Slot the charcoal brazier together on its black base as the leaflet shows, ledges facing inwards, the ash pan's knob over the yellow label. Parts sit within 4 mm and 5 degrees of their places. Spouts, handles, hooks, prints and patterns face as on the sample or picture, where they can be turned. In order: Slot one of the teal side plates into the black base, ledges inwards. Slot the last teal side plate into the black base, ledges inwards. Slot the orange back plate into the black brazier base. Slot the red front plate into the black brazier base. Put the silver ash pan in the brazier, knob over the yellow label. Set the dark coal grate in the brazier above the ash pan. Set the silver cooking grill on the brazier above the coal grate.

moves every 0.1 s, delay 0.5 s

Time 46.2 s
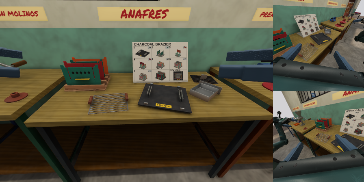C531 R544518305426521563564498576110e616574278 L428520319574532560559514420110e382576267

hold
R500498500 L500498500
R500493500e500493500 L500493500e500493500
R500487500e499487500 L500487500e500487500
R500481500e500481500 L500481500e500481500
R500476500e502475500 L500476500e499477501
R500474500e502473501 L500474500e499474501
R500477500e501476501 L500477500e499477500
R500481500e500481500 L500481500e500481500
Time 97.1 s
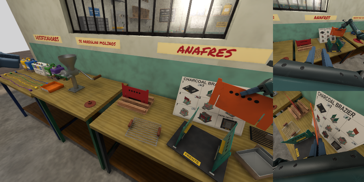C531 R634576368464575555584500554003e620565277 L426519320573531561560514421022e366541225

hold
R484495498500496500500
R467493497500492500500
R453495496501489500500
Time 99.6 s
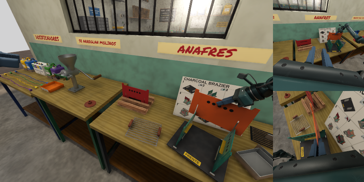C531 R608594365452575546569500573003e617580272 L426519320573531561560514421022e366541226

R499521500
R499525500
R498524501
R499521500
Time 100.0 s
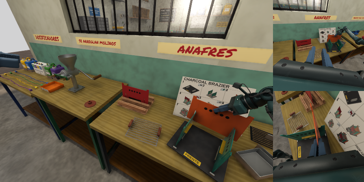C531 R608604365452575546569500573003e615584270 L426519320573531561560514421022e366541225

R499515500
R500510499
R500506499
R500503499
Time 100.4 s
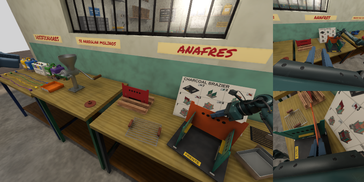C531 R607614366451574546568500573003e613588270 L426519320573531561560514421022e366541225

R500500499
hold
hold
hold
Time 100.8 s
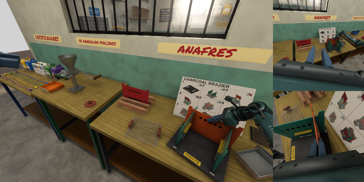C531 R607622366451575546568500573003e612589269 L426519320573531561560514421022e366541225

hold
R500498499
hold
hold
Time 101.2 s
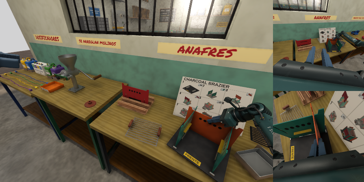C531 R607622366452575546569500573003e612589269 L426519320573531561560514421022e366541226

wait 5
R500499500500500500519
hold
hold
R500501499
hold
hold
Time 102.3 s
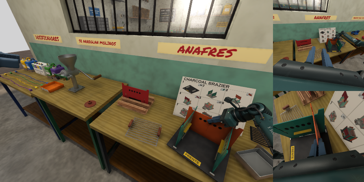C531 R607622366452575546569500573003e612589269 L426519320573531561560514421022e366541226

R500498500
R500489500
R500477500
R500465500
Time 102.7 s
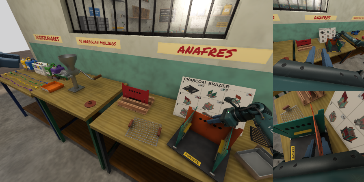C531 R607622366452575546569500573022e612589269 L426519320573531561560514421022e366541226

R499459501
R500462500
R500471500
R500485500
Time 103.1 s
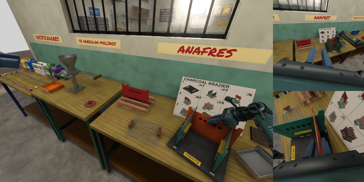C531 R607619366452575546569500573022e613588269 L426519320573531561560514421022e366541226

hold
hold
hold
hold
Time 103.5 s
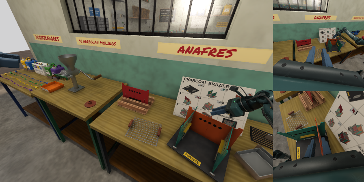C531 R607603366452575546569500573022e616582271 L426519320573531561560514421022e366541226

R500501501
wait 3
B503499504
B511497515
B521495530
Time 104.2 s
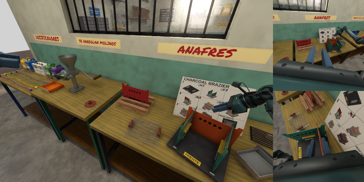C531 R607601366452575546569500573022e616582272 L426519320573531561560514421022e366541226

B531494544
R500501502 B539492556
B545491564
B549490569
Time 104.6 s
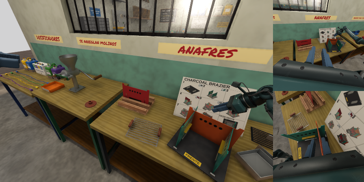C531 R607600367452575546569500573022e616582272 L426519320573531561560515421022e366542226

B551490571
B550491571
B546491566
B541492558
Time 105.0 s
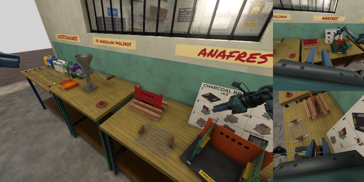C531 R607601367452575546569500573022e616582272 L426519320573531561560514421022e366541226

B533493547
B523495534
B513497520
hold
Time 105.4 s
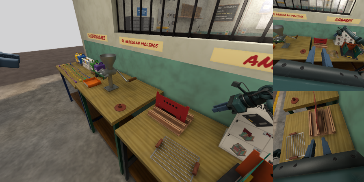C531 R607601366452575546569500573022e616582271 L426519320573531561560514421022e366541225

hold
hold
hold
hold
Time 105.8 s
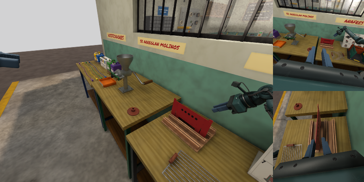C531 R607601366452575545569500573022e616582271 L426519320573531561560514421022e366541225

hold
hold
R491502508500503500508
R482504518500506500500
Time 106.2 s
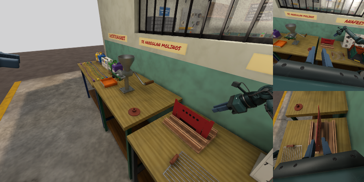C531 R607601367452575546569500573022e616582272 L426519320573531561560514421022e366541226

R474507525500509500500
R471509529500511500500
R470513529500511500500
R472515527500510500500
R480515520500507500500
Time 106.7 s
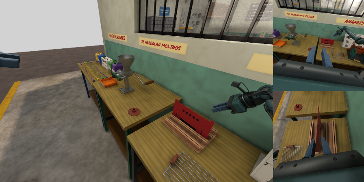C531 R604601369453575547571500571030e614583274 L426519320573531561560514421022e366541226

R488513512500504500500
R495510505
R498507501
hold
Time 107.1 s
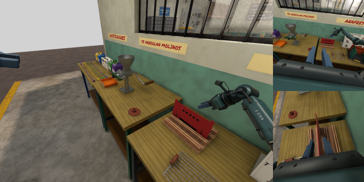C531 R592606381461575554581500559030e606586281 L426519320573531561560514421022e366541226

hold
hold
hold
hold
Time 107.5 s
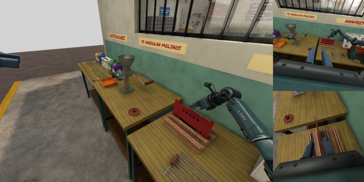C531 R587611386464575556584500554030e604587282 L426519320573531561560514421022e366541226

hold
R501500499
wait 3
R499509501500501500500
R499519502e493508498
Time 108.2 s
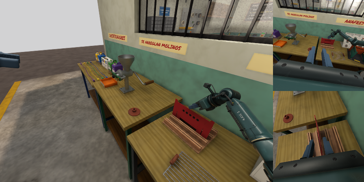C531 R587611386464575556584500555030e604588282 L426519320573531561560514421022e366541226

R499524501
R500523500
R500518500
R500513500
